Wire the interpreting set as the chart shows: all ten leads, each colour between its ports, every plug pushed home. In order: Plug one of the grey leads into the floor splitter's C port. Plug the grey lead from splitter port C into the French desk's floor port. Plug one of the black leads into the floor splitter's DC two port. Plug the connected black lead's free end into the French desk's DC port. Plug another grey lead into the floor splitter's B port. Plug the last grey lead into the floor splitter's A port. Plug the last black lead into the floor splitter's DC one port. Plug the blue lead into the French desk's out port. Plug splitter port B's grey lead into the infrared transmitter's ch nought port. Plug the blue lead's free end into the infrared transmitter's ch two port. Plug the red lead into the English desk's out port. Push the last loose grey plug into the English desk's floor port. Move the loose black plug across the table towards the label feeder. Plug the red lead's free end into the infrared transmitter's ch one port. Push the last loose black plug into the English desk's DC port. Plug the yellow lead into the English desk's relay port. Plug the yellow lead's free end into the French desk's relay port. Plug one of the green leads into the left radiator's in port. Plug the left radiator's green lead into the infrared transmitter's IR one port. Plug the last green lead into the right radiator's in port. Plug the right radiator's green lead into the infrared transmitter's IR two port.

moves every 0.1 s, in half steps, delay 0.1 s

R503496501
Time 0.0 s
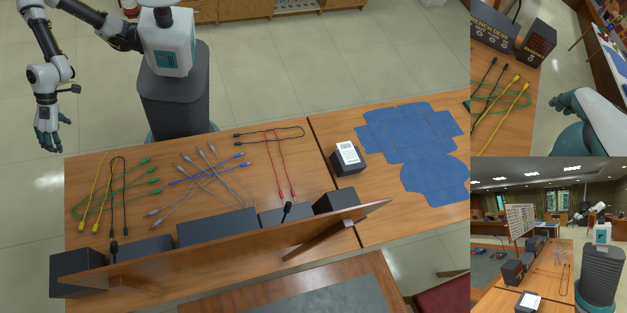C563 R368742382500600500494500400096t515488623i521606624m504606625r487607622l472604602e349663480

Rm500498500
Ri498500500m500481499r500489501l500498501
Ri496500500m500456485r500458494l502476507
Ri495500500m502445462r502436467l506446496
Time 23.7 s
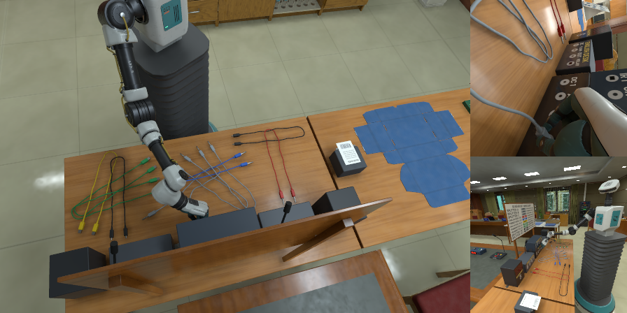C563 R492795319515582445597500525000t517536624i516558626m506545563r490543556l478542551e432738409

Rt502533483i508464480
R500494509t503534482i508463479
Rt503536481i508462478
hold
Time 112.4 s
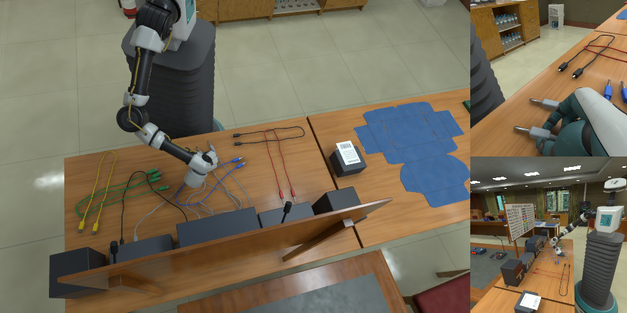C563 R490805399467579552584500554002t516534624i516559625m507544567r490541559l479540554e429731399

R501476502t500509497i501491497m500500498r499501498l500501499
R500454500m500500497l500501498
R501434497497502504500r500501498
R503426496496506509500m500501498r500501498
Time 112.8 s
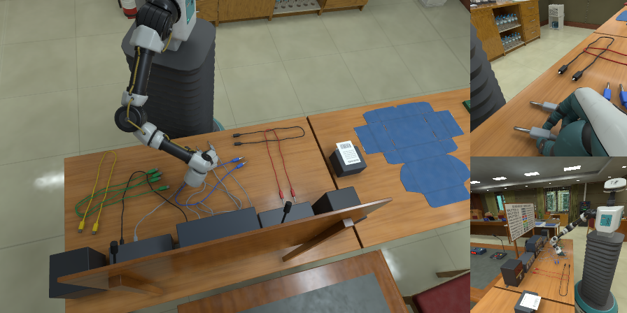C563 R490801399467579552584500554002t516535624i516559625m507544565r490542558l478541552e426724395

R508440493494514519500t501509498
R509462488492520527500t501510497i502490497r500501499
R512482484490524533500t501512496i502488496
R512492480490524535500t501509497i501491497l500500499
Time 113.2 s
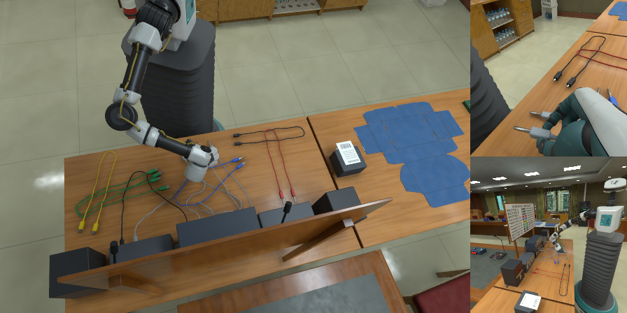C563 R491791397462577552588514545002t516535624i516559625m507545563r490543556l478541551e425715389

R513496482490526533500i501491497
R511498483489526534500t501508498
R511496483488526532500
R511498483488526532500
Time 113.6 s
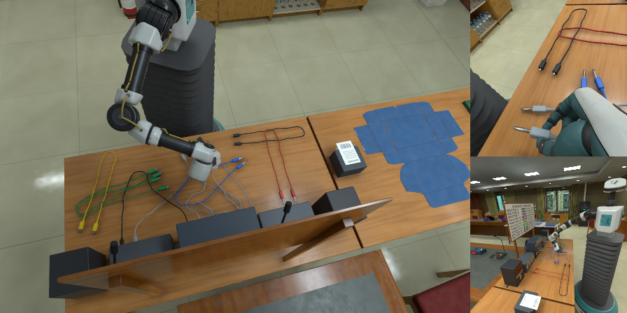C563 R493790393454571554589536529002t516534624i516559625m507545563r490543556l478541551e427718390

R510498481487528530500
R510498481487530530500
R510496481484530529500
R508496482485530527500
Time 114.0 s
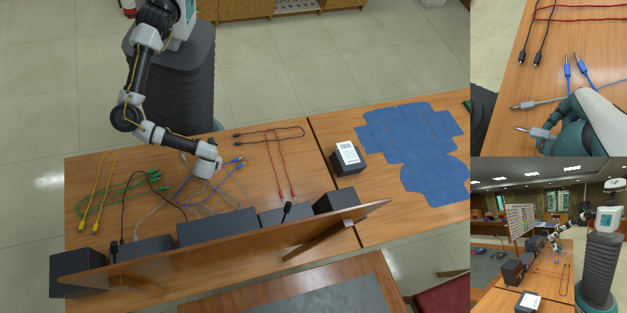C563 R494790390451566557583555509002t516534624i516559625m507545563r490543556l478541551e429720391

R509498484485530527500
R508496482484532525500
R509496484484532525500
R507496483483532523500
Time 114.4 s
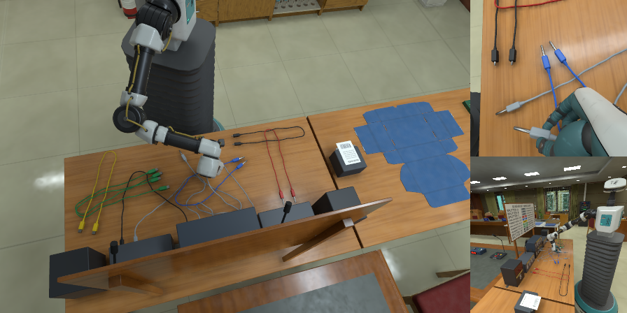C563 R496790386452564561572568486002t516534624i516559625m507545563r490543556l478541551e430722392

R507496485484534520500
R507496483482534521500
R507496483482534521500
R507496485481534519500
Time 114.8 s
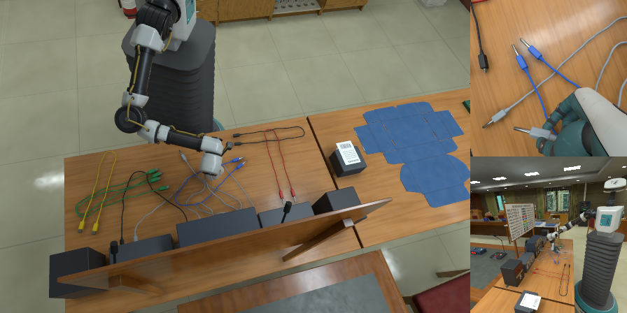C563 R497790383457564564557574464002t516534624i516559625m507545563r490543556l478541551e431724393

R507496485480536518500
R507494485481534515500
R507494483481534515500
R505494484481536515500
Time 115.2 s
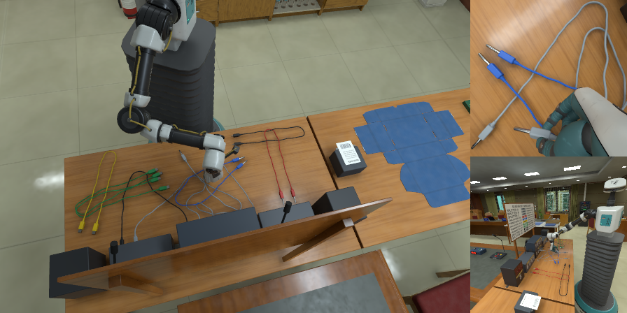C563 R499790379465567565538574444002t516534624i516559625m507545563r490543556l478541551e433727394

R506496485480536513500t502509497
R506496485480536513500
R506494485477536512500
R507494487477536512500
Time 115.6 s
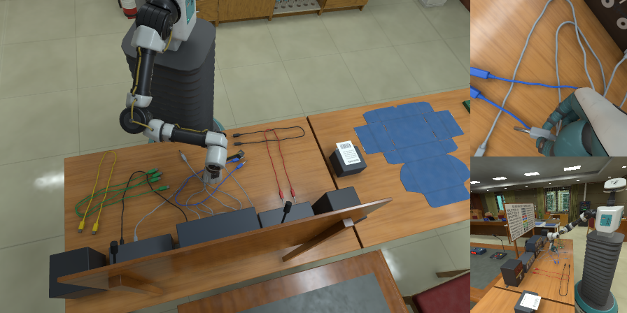C563 R500789375475574563513567427002t517535624i516559625m507545563r490543556l478541551e434730396

R507494487478536510500
R505496488477536508500
R504494486476536506500
R507494487476534506500
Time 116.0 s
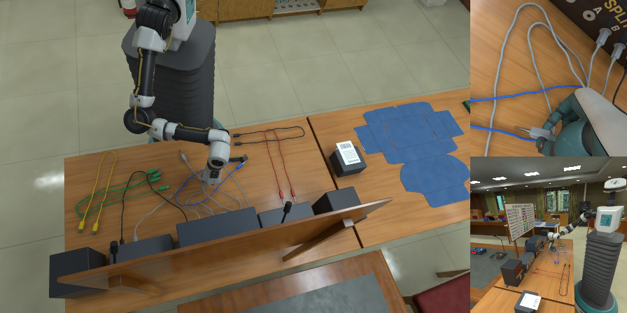C563 R502789372485582555491555417002t517535624i516559625m507545563r490543556l478541551e436733399

R507494487476534506500
R507496487475536504500
R505496488474536503500
R505494488474536503500
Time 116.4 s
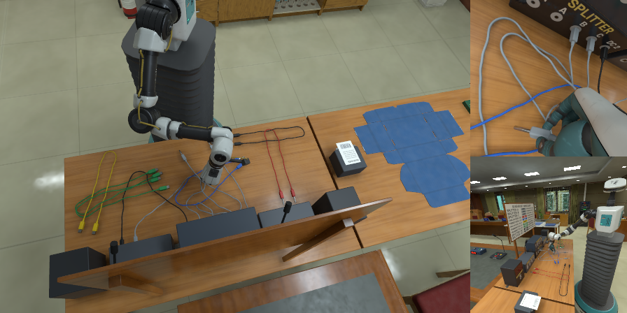C563 R503789369493589546472543414002t517535624i516559625m507545563r490543556l478541551e439738403

R505494488476534502500
R505494488475534500500
R506496490474534498500
R507496492472534499500
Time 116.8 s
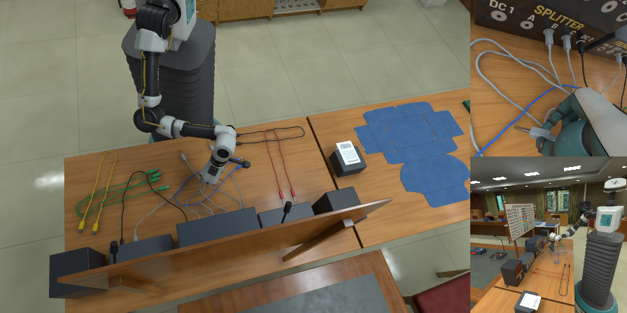C563 R504789366502595531453528417002t517535624i516559625m507545563r490543556l478541551e442742408

R506496490472534499500
R506496490471532497500
R506496490470532496500
R507496492472532495500
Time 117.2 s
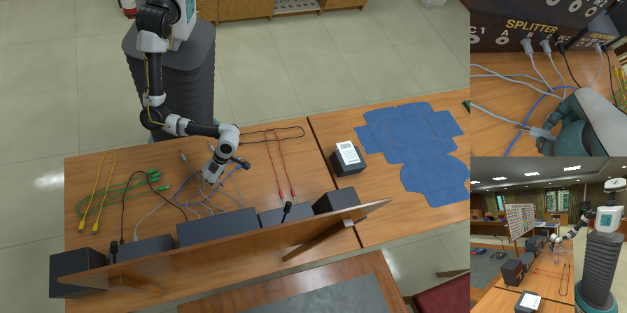C563 R506789363508599513435515425002t517535624i516559625m507545563r490543556l478541551e447747413

R507496492471532493500
R507496492471532493500
R507498492468530492500
R506498490468530492500
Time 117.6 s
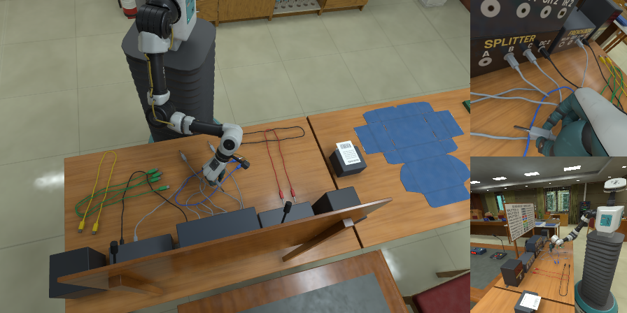C563 R507788360513599492421505439002t517535624i516559625m507545563r490543556l478541551e451750419

R506498490470530491500
R509498491469530489500
R509498491468528488500
R507500492466528489500
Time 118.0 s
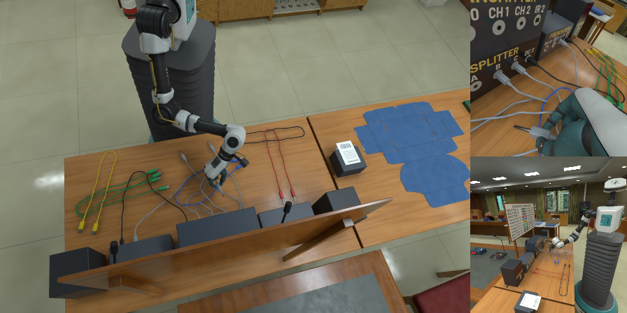C563 R509788357515594470411500455002t517535624i516559625m507545563r490543556l478541551e455752424

R508498489468528488500
R509502484469528489500
R513508470472524490500
R515516453475520491500
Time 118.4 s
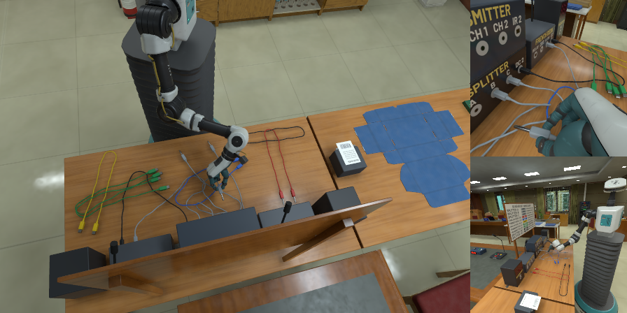C563 R510789352514583446404499473002t517535624i516559625m507545563r490543556l478541551e461753427

R517522440483514493500
R516524437t501510497i502489496
R513522445t500513496i502486495
R511516458t501515495i503484494
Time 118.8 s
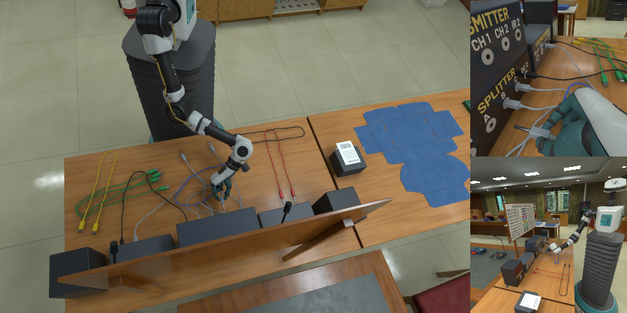C563 R513793342512579439402500480002t517535624i516559625m507545563r490543556l478541551e470749423

R505508477t501517494i503483493
R502500492t502519493i504481492
Rt501513496i502487495m500500499
Rt500508498i500492497
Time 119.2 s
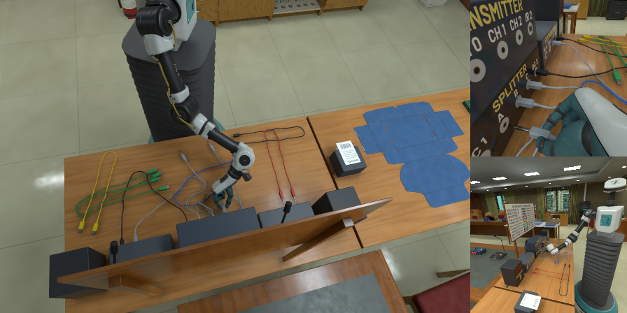C563 R514796337512579440402500480002t517535624i518558625m507545563r490543556l478541551e473748421

Ri499491497
hold
Rt501509497i501492497
R500496496500498500500
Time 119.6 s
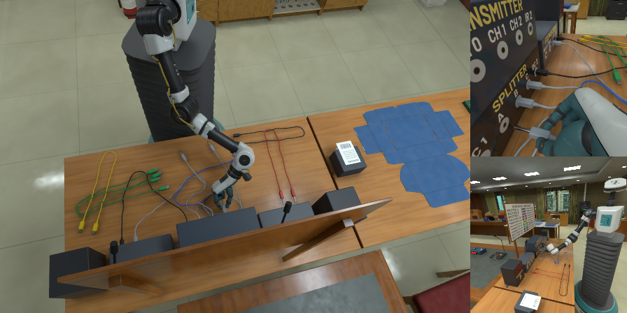C563 R514795337513579440402500479003t517534624i516559625m507545562r490543556l478541551e473748421

R501494486500494500500
R503492480499492498500
R504494482
R502496487
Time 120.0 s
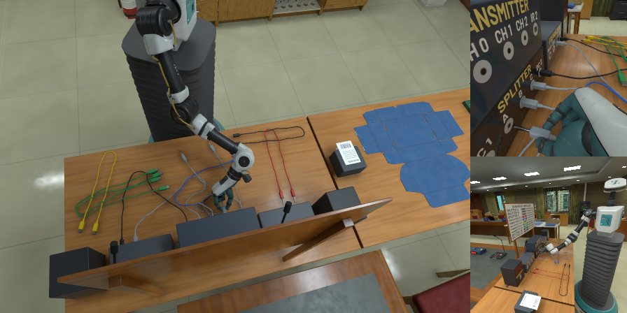C563 R515795334515579440403500476002t517535624i516559625m507545562r490543556l478541551e472747420

R502496487
R501496490
hold
hold
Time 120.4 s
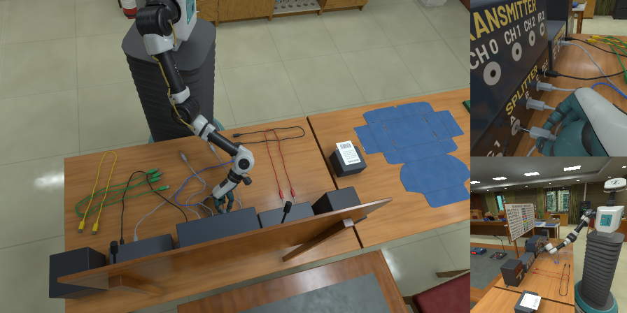C563 R516795332515578440403500476002t517535624i516559625m507545562r490543556l478541551e474746419

hold
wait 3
R497496504
hold
hold
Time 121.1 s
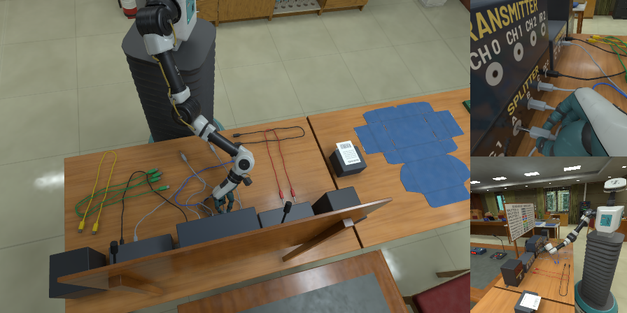C563 R516795332515578440403500476002t517535624i516559625m507545562r490543556l478541551e474746419

hold
R503494496t501510497i502489496
R506494490t502515495i503485494m500500501
R510492485t502516495i503484494
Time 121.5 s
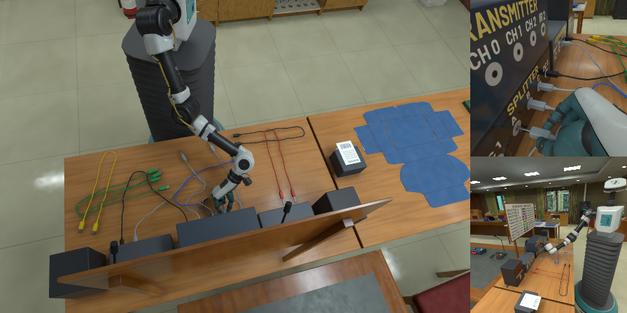C563 R516795331515578440403501476002t517535624i516558625m507545562r490543556l478541551e475745418

R508494486
R511492483t502520493i503481492
R512492480t504523491i504476490
R513492477t506526489i505473487
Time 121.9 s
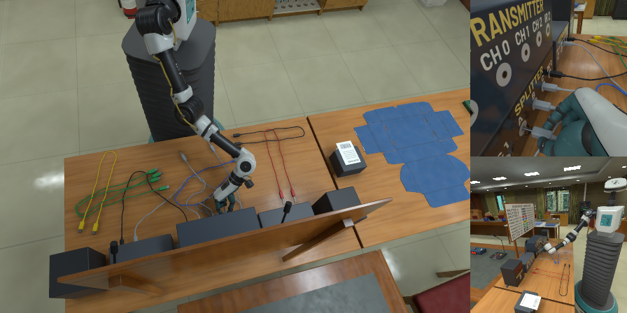C563 R517795329515579440403500476001t515536624i516559625m507545563r490543556l478541551e478743417

R510492476t506529486i506469484
R512492475t507531484i507466481
R512492473t508532483i508464479
Rt507533482i508465480m499500499
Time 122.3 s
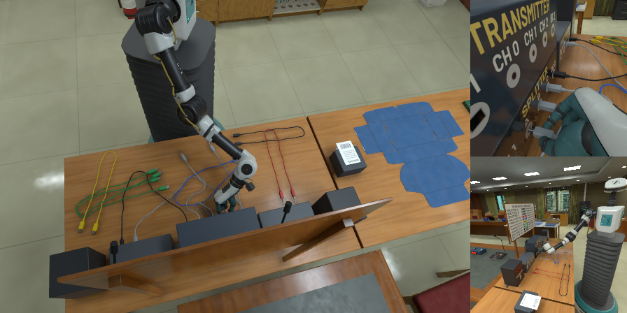C563 R518795326514579440403500476000t513538623i516560625m507545563r490543556l478541551e482740416

hold
R507492492
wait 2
R504494498
R502496504
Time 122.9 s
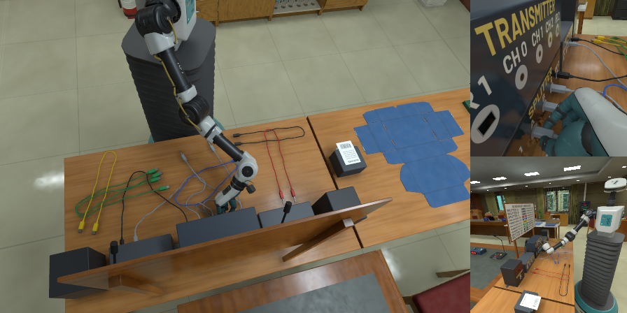C563 R518795325515579440403500477000t513538623i516560625m506545562r490543556l478541551e482740415

R499496507
R497496511
R499496510500498500500
R499496510t505529485i507467483
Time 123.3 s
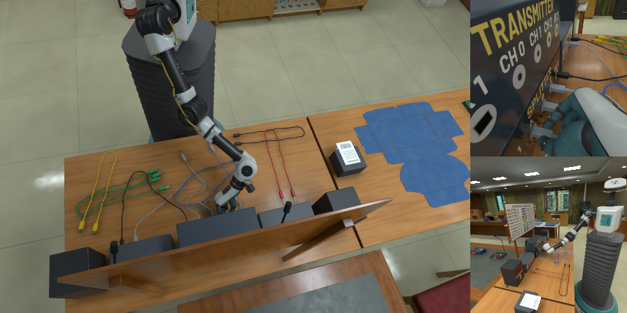C563 R518795325515578440403500476000t514538623i516560625m506545562r490543556l478541551e480741416

Rt505533483i508465480
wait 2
Rt502518493i504481492
Rt500499500i500499500
Rt500498500i499502500
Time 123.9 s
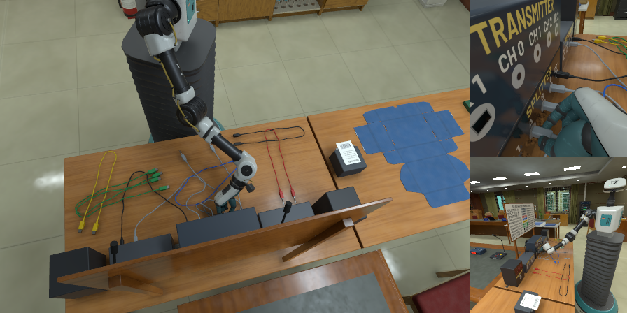C563 R518795326515578440403500476001t515537623i517561625m506545562r490543556l478541551e480742416

Rt499496500i498504500
Rt500491500i499506499m500500502r500499502l500499501
Ri499507500m500499507r500498504l501498505
Rt500494501i499504500m500499505r500499503l501499504
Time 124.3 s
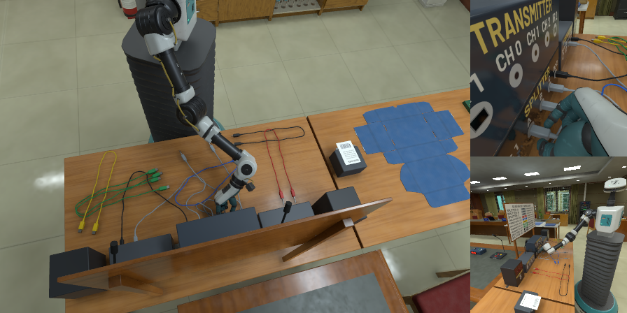C563 R518795326515579440403500475012t515529624i515567625m506544565r490542558l478540552e480742416

Ri500500501m500499507r500499506l501498504
Ri500498500m500500505l500499504
Rm500500505r500499505
Rr500500502l500501503
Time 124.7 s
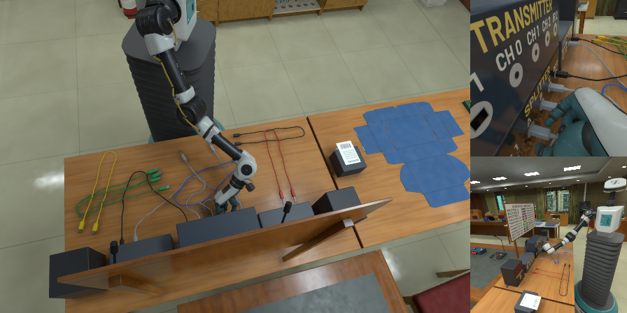C563 R518795326515579440403500475014t515527624i515568626m506543572r490541564l478539558e480742416

Rm500500502r500500502l501500502
Rm500500502
R497494504
R497480511
R493462524
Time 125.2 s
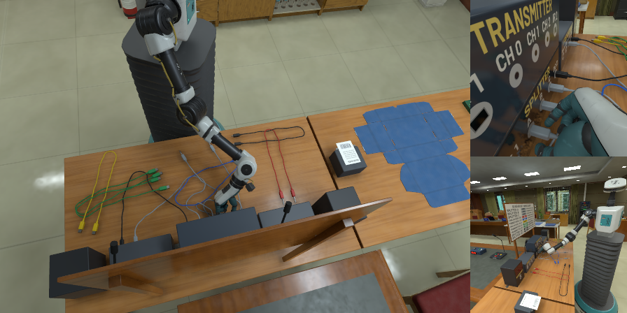C563 R518794327515579440403500476014t515527624i515568625m506543574r490541566l479539560e479742416

R488448545
R482444567
R480446588501496502500
R482452601505492504500
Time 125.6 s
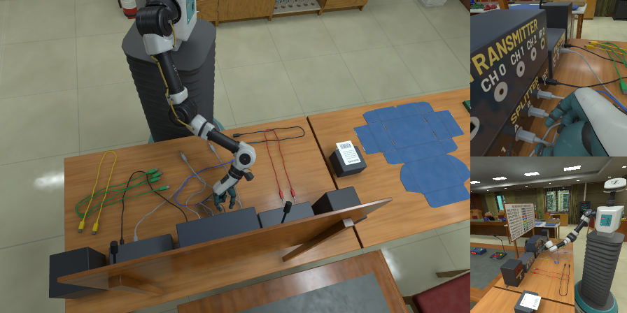C563 R515785337516579440403500475014t515527624i515568625m506543574r490541566l479539560e468748420

R496464600509482509500
R510476586516474512500
R524490564519468515500
R530498550520466516500
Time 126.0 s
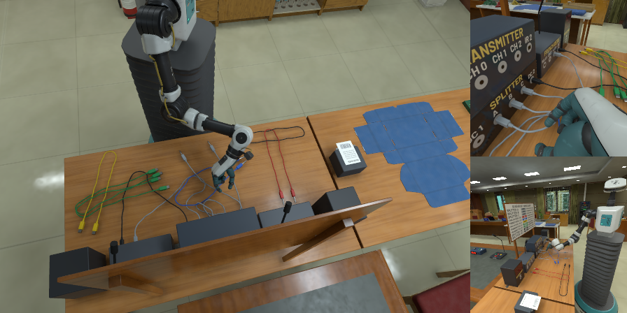C563 R516780354519584450408497461014t515527624i515568625m506543574r490541566l479539560e462753427

R532502542519464515500
R531502540519464515500
R531500540519464515500
R533500539518466515500
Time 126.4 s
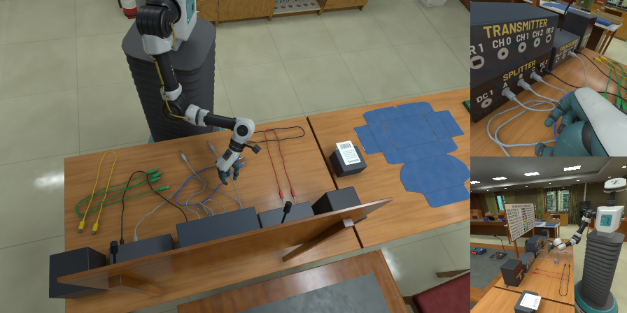C563 R523781363519593468422495438014t515527624i515568625m506543574r490541566l479539560e463754431

R533500539518466515500
R533504539518466515500
R533504539517464518500
R535504540515464519500
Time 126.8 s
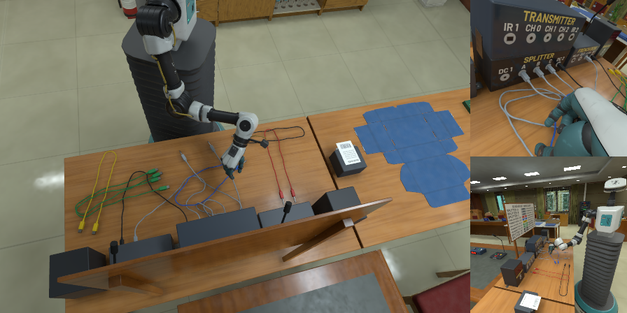C563 R529783371514597482439495421014t515527624i515568625m506543574r490541566l479539560e467755435

R535502540513464520500
R535502540512466518500
R534502541512466521500
R534502541510466522500
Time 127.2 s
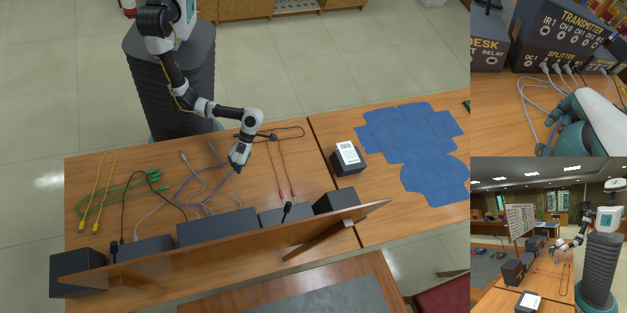C563 R534784377506599491456495410014t515527624i515568625m506543574r490541566l479539560e472755440

R535504543508464523500
R535504543507464521500
R535504543505466522500
R535504543505466522500
